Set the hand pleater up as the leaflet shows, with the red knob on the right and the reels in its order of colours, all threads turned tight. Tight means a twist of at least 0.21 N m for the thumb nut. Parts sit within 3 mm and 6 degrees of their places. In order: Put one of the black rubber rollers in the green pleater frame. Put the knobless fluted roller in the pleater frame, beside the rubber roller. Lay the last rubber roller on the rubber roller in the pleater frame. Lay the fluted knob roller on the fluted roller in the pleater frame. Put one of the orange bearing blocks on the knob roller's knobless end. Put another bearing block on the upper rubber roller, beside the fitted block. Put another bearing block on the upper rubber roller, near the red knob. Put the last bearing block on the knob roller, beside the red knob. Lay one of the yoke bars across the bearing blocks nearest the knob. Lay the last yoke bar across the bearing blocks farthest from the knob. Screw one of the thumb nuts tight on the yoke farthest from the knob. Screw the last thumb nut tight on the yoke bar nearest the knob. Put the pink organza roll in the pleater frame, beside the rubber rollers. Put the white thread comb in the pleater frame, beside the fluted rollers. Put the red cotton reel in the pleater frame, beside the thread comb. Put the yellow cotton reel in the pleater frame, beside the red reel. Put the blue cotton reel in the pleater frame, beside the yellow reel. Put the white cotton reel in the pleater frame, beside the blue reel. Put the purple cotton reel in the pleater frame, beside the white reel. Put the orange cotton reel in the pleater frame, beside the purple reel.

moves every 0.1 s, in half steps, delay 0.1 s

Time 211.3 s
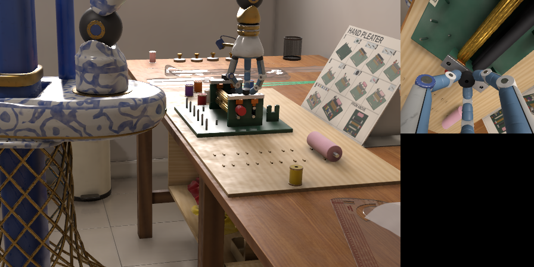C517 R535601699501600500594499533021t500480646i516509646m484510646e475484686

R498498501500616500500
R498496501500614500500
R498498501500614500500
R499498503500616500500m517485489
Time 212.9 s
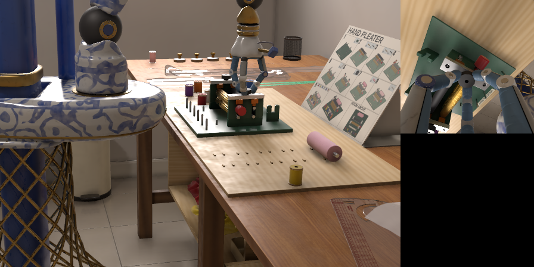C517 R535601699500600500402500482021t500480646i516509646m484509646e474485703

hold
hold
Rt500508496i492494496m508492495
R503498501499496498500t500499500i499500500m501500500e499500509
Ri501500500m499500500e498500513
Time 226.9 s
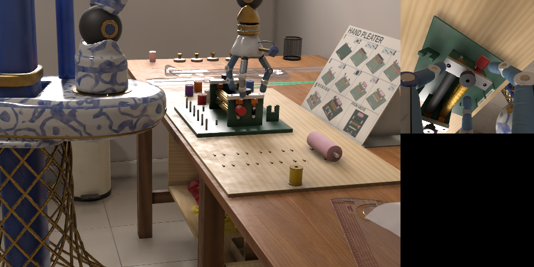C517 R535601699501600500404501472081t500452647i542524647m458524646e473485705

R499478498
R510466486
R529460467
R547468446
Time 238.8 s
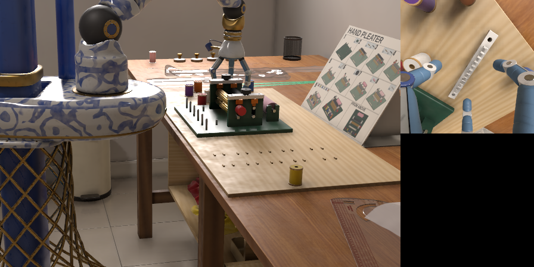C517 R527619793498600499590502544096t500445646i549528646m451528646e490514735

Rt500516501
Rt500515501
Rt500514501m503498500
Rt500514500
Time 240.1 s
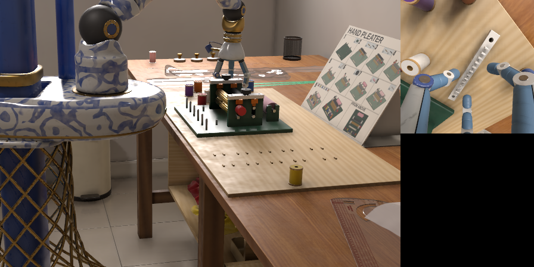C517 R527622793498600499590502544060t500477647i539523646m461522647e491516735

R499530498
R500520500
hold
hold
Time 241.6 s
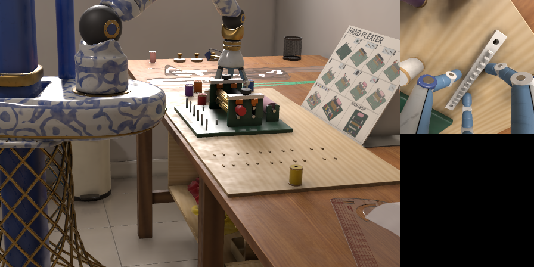C517 R527627793498600499590502544048t500481648i533519646m466519647e492518736

Rt500506500
Rt500507499
Rt500507498m502499500
Rt500509497
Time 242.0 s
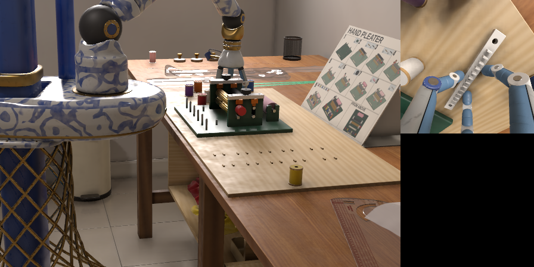C517 R527627793498600499590502544041t500487648i531518646m470518647e492518736

Rt500511496i499499500m503497500
Rt500511495m504495500
Rt500511494m504493499
Rm504490498
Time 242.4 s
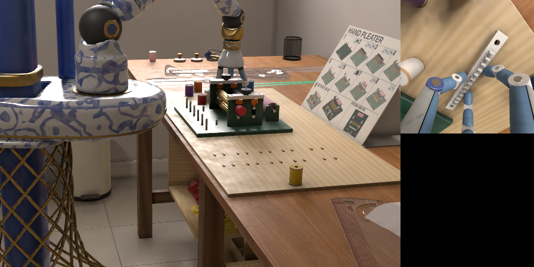C517 R527627793498600499590502544039t500490647i531520647m470520647e492518736

R500498500t500508494
R500484500
R501464496
R497436486500502500500
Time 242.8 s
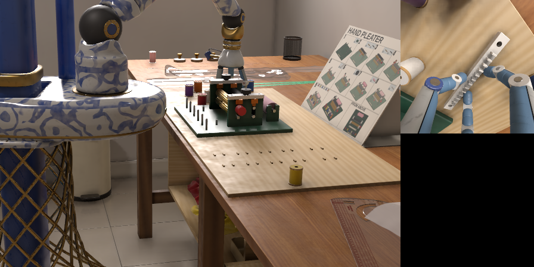C517 R527626793498600499590502544039t500490646i531522647m470518647e492517736

R493416475500504500500
R489406455500504500500
R485410437500506500500
R481420420500506500500
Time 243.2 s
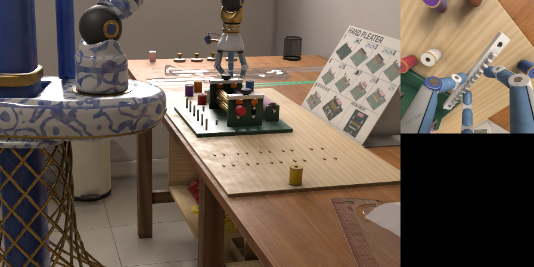C517 R526608786499600500591501542039t500490645i531522647m470518647e485502726

R480430410498508501500
R477442402499508503500
R476454398499508503500
R475466395499508503500
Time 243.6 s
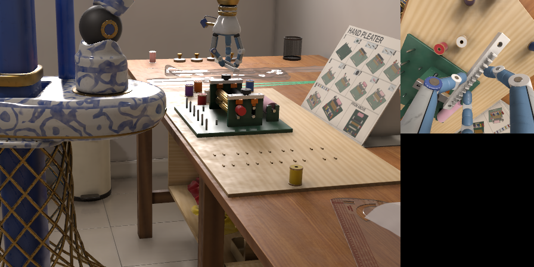C517 R522596770499600500593501538039t500490645i531522647m470518647e478491715

R475476390498508501500
R474490388498508501500
R474504386498508501500
R475522390499508503500
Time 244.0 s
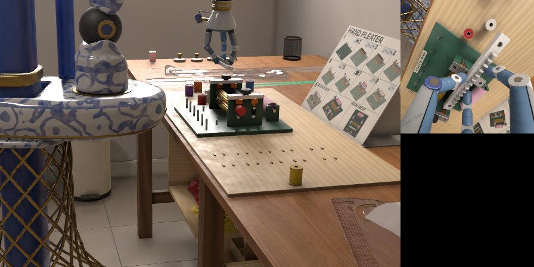C517 R517591748499600501595500533039t500490645i531522647m470518647e467482702

R475538396497508503500
R478560410498508501500
R483576425498506501500
R488588447498504501500
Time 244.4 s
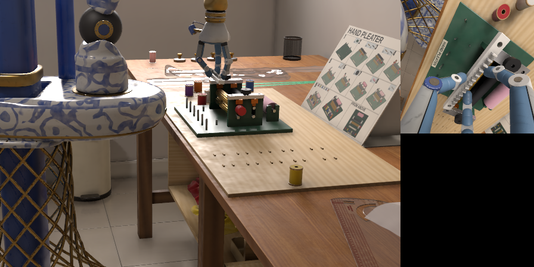C517 R512599726499600500596501527039t500490645i531522647m470518647e462479696

R493588468498504501500
R495568485
R496544495
R499520498
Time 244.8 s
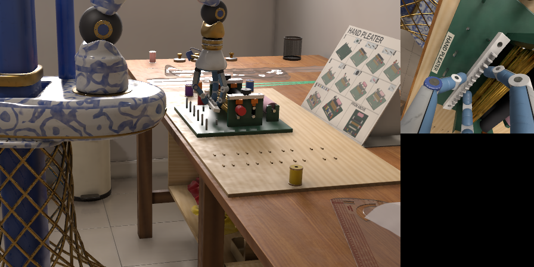C517 R510616719498600500597502525039t500490645i531522647m470518647e474484698

R500506500
R500500500
hold
hold
R497500499502500495500
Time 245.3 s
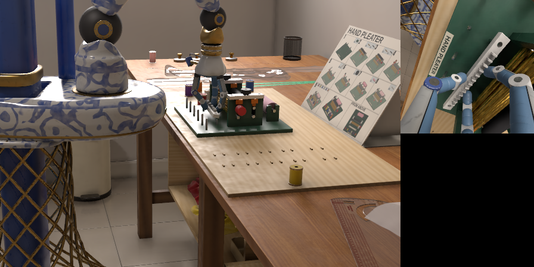C517 R510619718498600500597502525039t500490645i531522647m470518647e476485699

R497502499503496490500
R495504498505494484500
R495504498506492479500
R495502498506492481500
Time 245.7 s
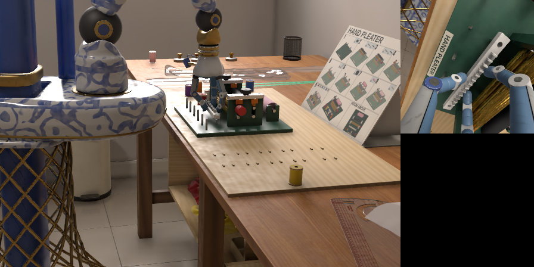C517 R510619718505600502596495527039t500490645i531522647m470518647e474484699

R497502499504494488500
R500506500
R500510500
R500512500
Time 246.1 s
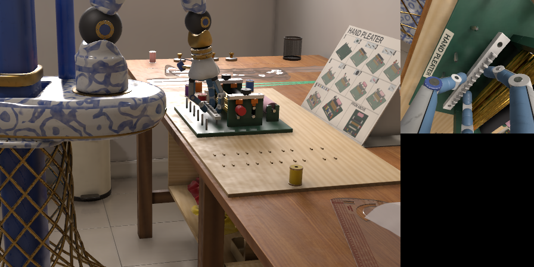C517 R509620718514599505594485530039t500490645i531522647m470518647e472484700

R500514500
R500516500
R500514500
R500508500
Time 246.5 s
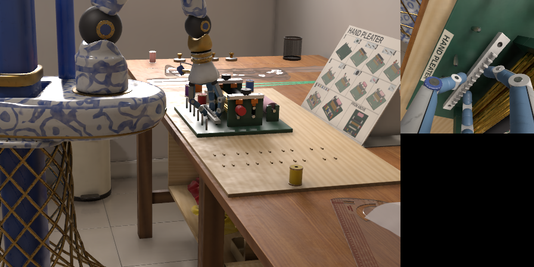C517 R509623718514599505594485530039t500490645i531522647m470518647e475485702

hold
hold
R500502500t500504498i500498500m502496499
Rt500499500i500499500m501500500
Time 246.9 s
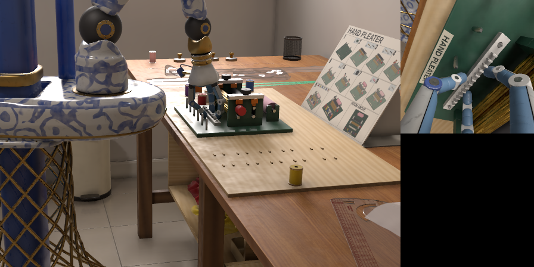C517 R509624718514599505594485530039t500490645i531522647m470518647e476486702

R500500500i501500500m499500500
Rt500498500i502500500m498500500
Rt500497500i503501500m498500500
Rt500496500i504501500m497501500
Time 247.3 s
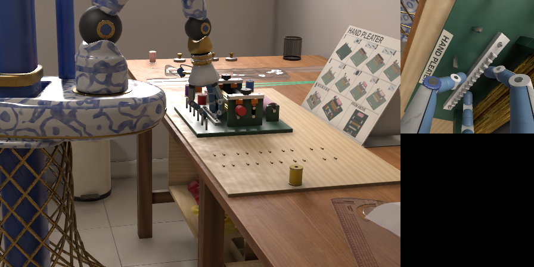C517 R509624718514599505594485530042t500489645i532523647m468520647e476486703

Rt500484501i509503500m493503499
Rt500477501i507501500
Rt500472501i504499500m497501499
Rt500475502i500497500m501499500
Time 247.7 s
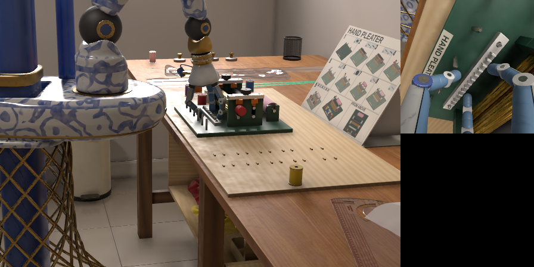C517 R509624718514599505594485530062t500473644i539524647m462522647e475485702

Rt500479502i497497500m504498500
R497504499t500483503i496497500m504497500
Ri496497500m504497500
Ri496497500m504497500
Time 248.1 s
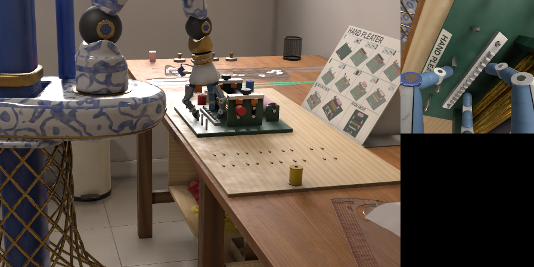C517 R510624718514599505594486530061t500464644i536521647m466519647e475485702

R495496498t500487504i496497500m504498500
R495482498t500488504
R497458503501496497500t500492503m502499500
R499430511500492500500t500506501i498499500
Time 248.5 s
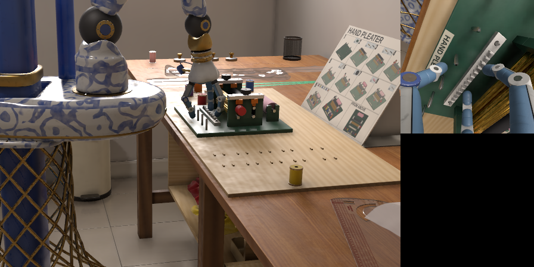C517 R509620718514599505594485531064t500453648i532518647m470517647e471483700

R499416528499488503500t500512499i497499500
R498414549498482505500t500512499i497499500
R495424573496478508500
R492438589496474508500t500503499
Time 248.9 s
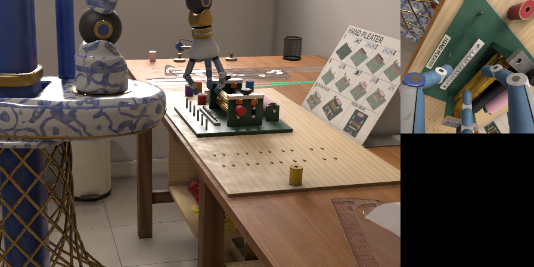C517 R508604725512599505591487540054t500464647i530518647m470517647e460478695

R492460600497472510500
R491480609497470510500
R493504608496472508500
R493530602496472506500
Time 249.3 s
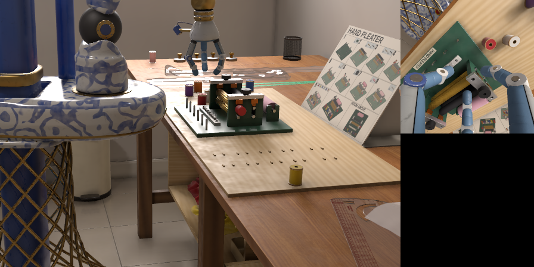C517 R507597746505600504581494558052t500466646i529517647m470517647e461479699

R492552583496474506500
R493570560498480505500
R497570535499486503500
R499554515501492502500
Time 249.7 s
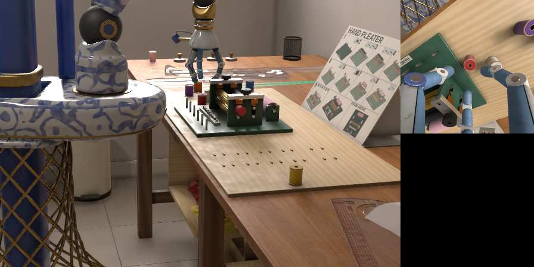C517 R505609762500600500571500570052t500466646i529517647m471517647e473487711

R499530504
R500512500
hold
hold
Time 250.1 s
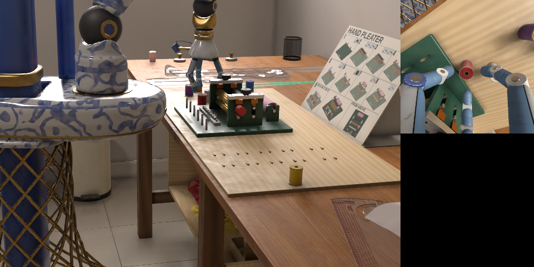C517 R505615763500600500570500572052t500466646i529517647m471517647e478491716

hold
hold
R499514498t500502500i497498500m502499500
R499526498t500505500i495497500m504498500
R500532500m504498500
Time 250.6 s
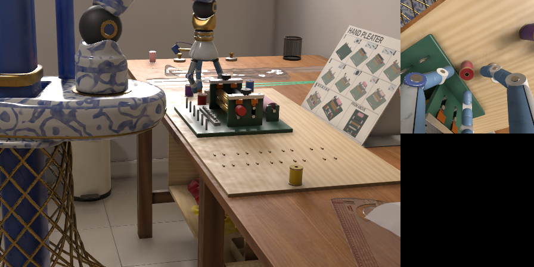C517 R505617763500600501570500572048t500468646i527516647m472516647e479492717

R497528499t500504500i495497500m504498500
R499518498t500504500i495497500m504498500
Rt500504500i495497500m504498500
R500500500t500504500i495497500m504498500
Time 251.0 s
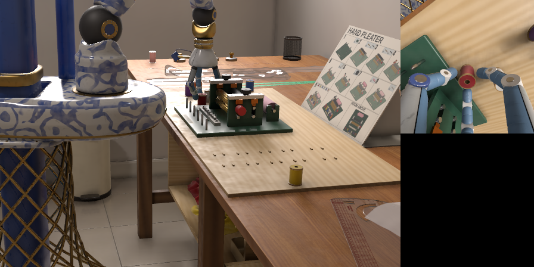C517 R505621763500600501570500572038t500473646i522513647m476514647e480494719

Rt500504500i495497500m504497500
Rt500504500i495497500m504497500
Rt500504500i495497500m504497500
Rt500504500i495497499m504498500
